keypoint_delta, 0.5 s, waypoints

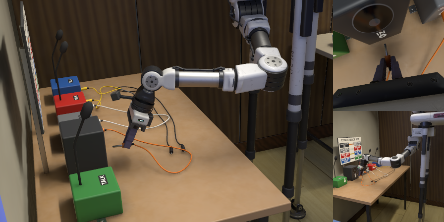R -157 635 1192, -41 91 -7, -17 0 99, 13. Base. Camera 703, -2 41 91, 100 5 0

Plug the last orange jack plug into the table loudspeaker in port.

R490519500504500501503500473
